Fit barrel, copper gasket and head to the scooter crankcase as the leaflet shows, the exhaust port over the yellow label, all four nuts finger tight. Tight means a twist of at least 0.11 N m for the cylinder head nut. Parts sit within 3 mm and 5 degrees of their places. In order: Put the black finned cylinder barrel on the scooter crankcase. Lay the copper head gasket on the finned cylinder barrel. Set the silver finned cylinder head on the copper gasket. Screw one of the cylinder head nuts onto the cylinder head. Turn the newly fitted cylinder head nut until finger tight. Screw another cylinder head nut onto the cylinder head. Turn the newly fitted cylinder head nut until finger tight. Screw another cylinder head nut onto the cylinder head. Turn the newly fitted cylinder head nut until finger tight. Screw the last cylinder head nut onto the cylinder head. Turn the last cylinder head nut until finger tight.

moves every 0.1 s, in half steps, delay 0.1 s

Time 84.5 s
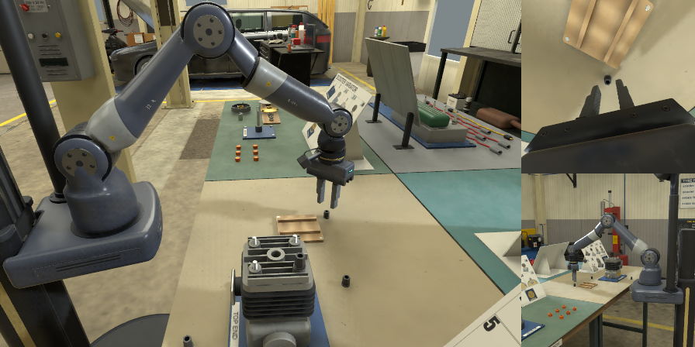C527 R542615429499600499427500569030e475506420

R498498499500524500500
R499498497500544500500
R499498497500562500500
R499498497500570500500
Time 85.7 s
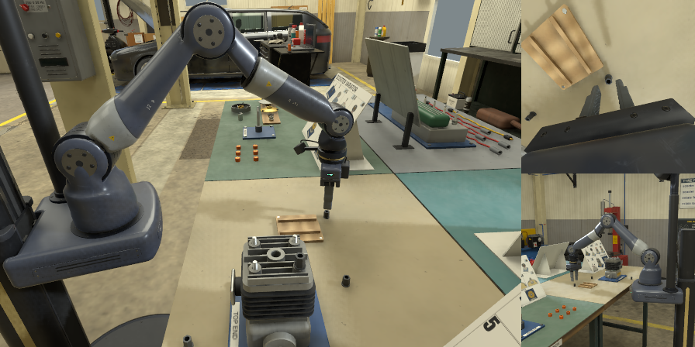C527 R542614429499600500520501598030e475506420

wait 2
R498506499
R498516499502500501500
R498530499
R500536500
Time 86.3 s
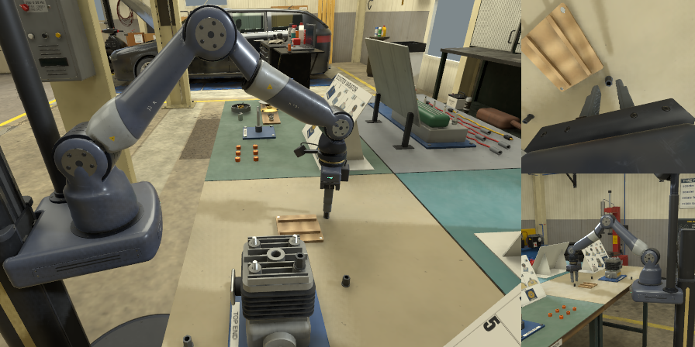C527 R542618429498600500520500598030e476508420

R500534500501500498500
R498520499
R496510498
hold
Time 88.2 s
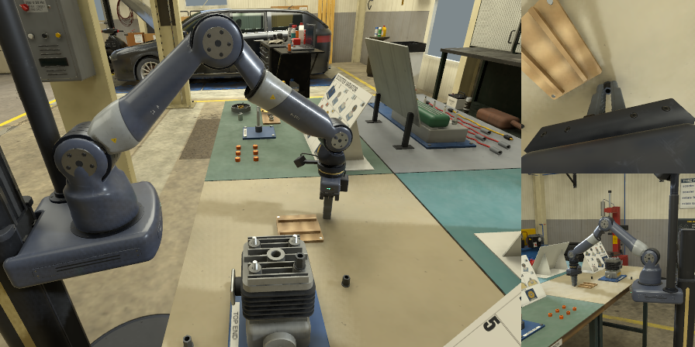C527 R542623429499600501520500598012e478510420

R486456479500482500500
R476446460500466500500
R464438443500448500500
R455434430500434500500
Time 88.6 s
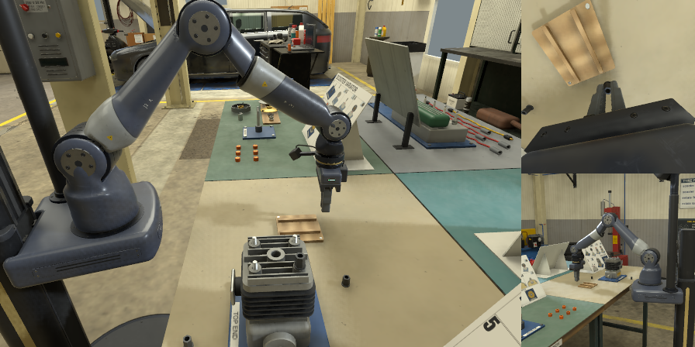C527 R537610419499600501488499599012e471501416

R450428422500426500500
R449428420500424500500
R451430421498426499500
R451428421497426501500
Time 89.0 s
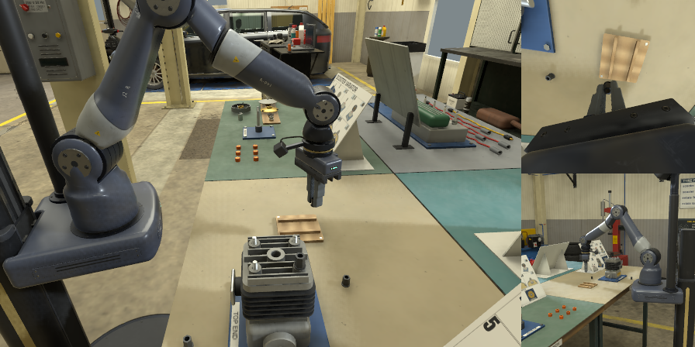C527 R526594402500600501437500577012e458489407

R451428421499424502500
R451428421499424502500
R449428420498424499500
R449434420498424499500
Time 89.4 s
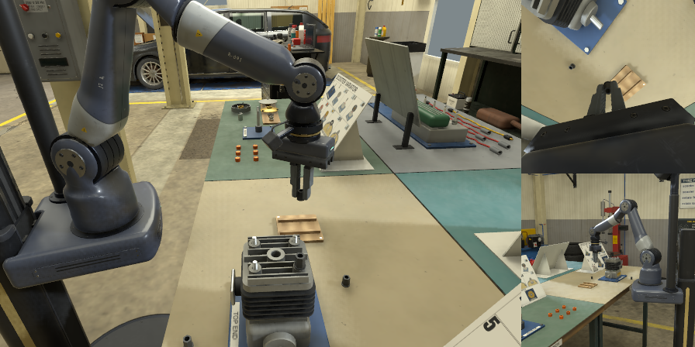C527 R515579385500600500405500530012e443481402

R446446413499422502500
R446460409499422502500
R444478403498422499500
R442496407498426499500
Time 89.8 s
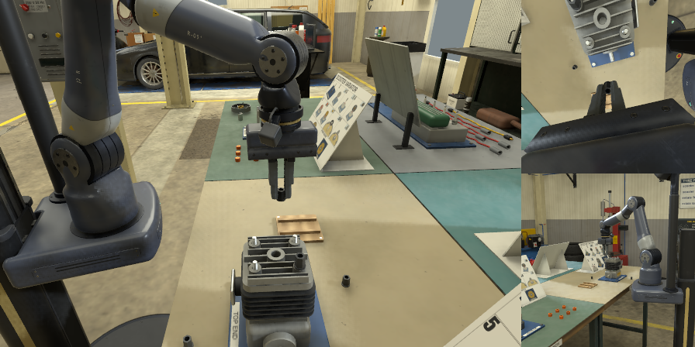C527 R503572364501600501404501472012e433478397

R448508419499436502500
R460512434499448502500
R476518458497468501500
R489520483498486499500
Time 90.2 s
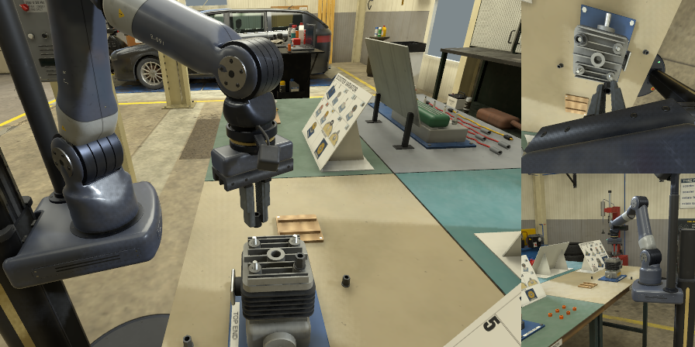C527 R495574353500600500417500444012e431478393

R496514495
hold
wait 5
R501500503
hold
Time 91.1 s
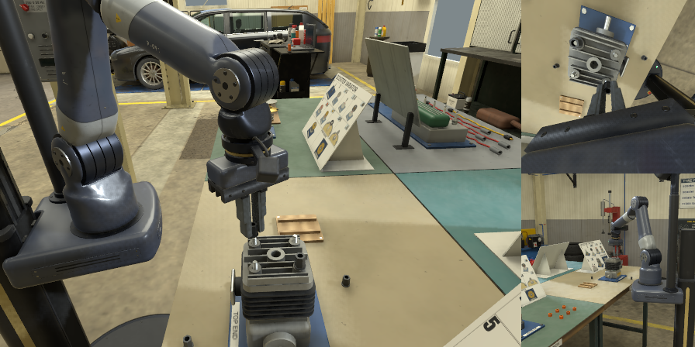C527 R495576352500600500418500442012e432478393

hold
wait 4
R502502501
R501506503501500503500
R500508504
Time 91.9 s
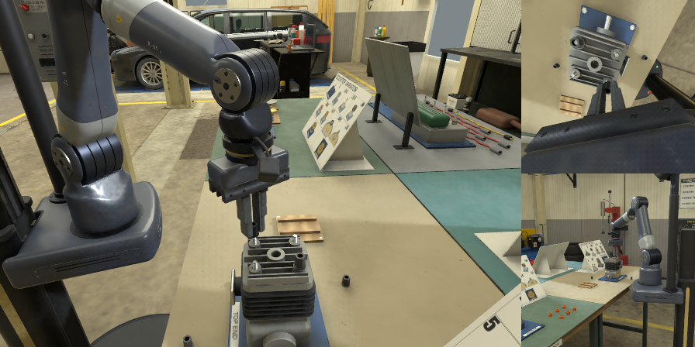C527 R495577353499600501418500442012e433479392

R499510502
R499512502
R500512500
R500510500
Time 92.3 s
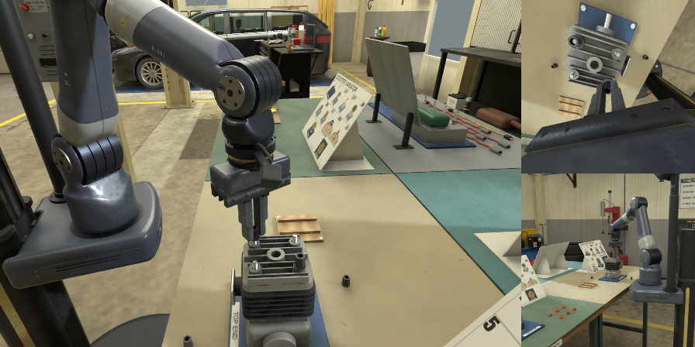C527 R495579353499600501418500442012e434479392

R498506499
R500502500
hold
hold
R500502500500528500500
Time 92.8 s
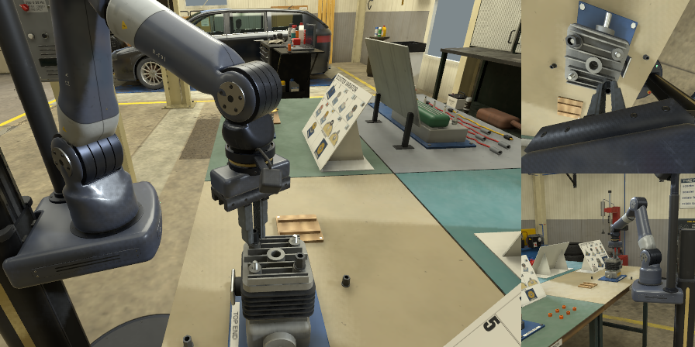C527 R495580353499600501418500442012e434479392

R500502500500560500500
R500502500500586500500
R500502500498606499500
R500502500497614501500
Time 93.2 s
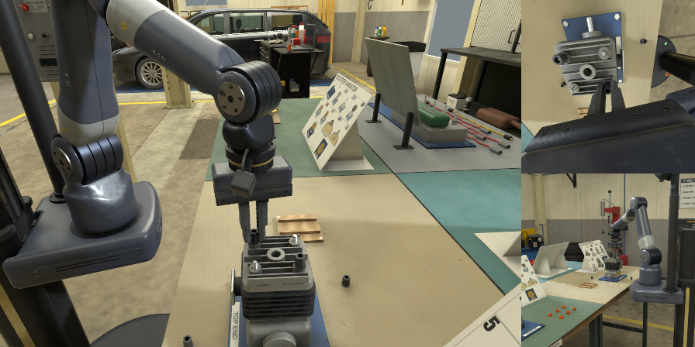C527 R495580353499600500400499510012e434479392

R499502502499614502500
R497502501500614500500
R497502501500614500500
R497502501499614502500
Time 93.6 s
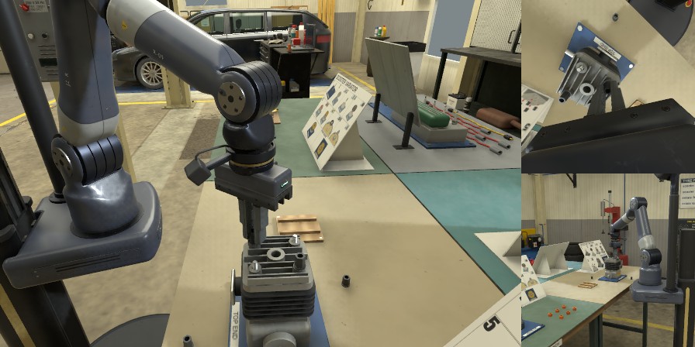C527 R496580353499600500434499575012e434479392

R497502501499614502500
R497502501500612500500
R497502501502616501500
R496502503501616503500
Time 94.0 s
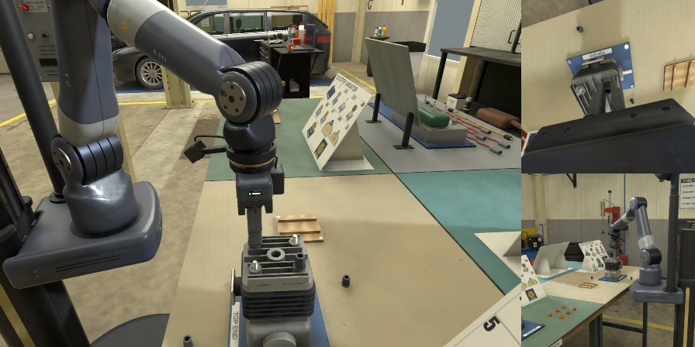C527 R496580353499600501525500597012e434479391

R496502503499614502500
R496502503500612500500
R498502504500612500500
R498502504500614500500
